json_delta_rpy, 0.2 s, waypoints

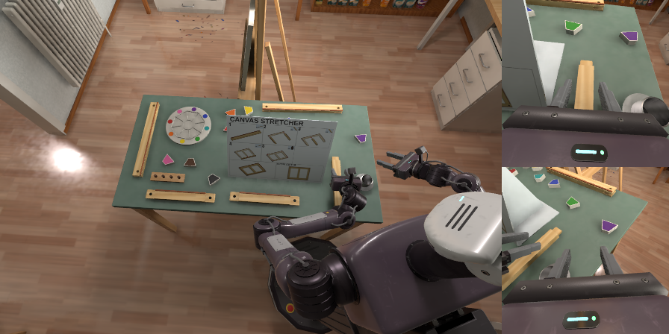R 392 -326 119, 74 27 -62, 34 -94 0, 51. L 416 -152 53, 73 -30 -61, -38 -93 0, 47. Base. Camera 132 348 1089, 38 -13 -92, -32 -95 0

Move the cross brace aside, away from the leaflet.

{"right": {"position": {"x": -0.2, "y": -1.1, "z": 0.3}}, "left": {"position": {"x": 5.3, "y": -3.2, "z": -24.5}}, "base": {"forward": 0.6, "left": 0.6, "turn_left": 0.0}}
